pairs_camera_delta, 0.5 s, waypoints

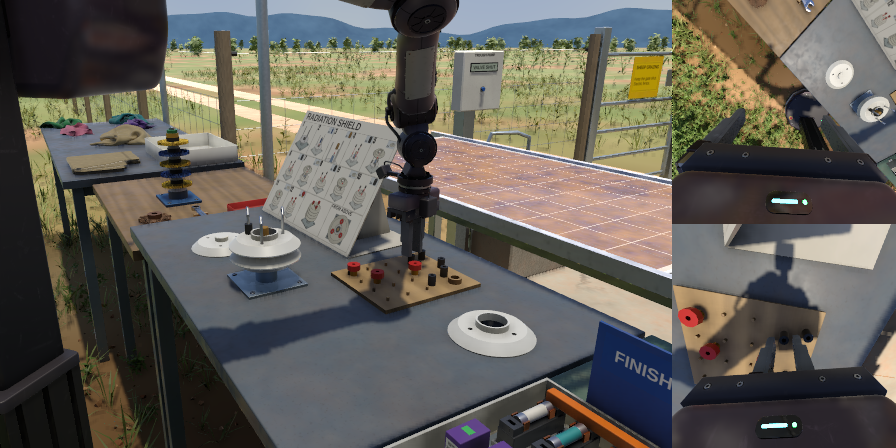R 155 49 1106, 0 95 32, 71 -23 67, 24. L -526 -389 1160, 0 95 31, 94 10 -32, 110. Base. Camera 440, 0 -95 -32

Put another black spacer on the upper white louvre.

R: position x=+0 y=+9 z=+4 grip=-24 | L: position x=+0 y=+0 z=+0 rotation rx=+0.1 ry=+0.0 rz=+0.0 | base forward=+0 left=+0 turn_left=+0.0
